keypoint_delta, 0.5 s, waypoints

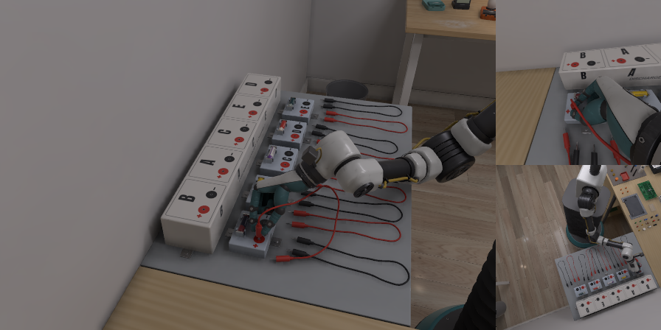R 14 699 662, -32 74 -59, -85 5 52, 1, tips 15 35 125, 16 58 126, 6 45 63, -11 43 56, -22 42 51. Base. Camera 1576, -1 63 78, 100 2 0

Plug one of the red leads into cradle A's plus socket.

R476504508543502492547501478t501518493i503481492m500500500r500500500l500500500 B500500500
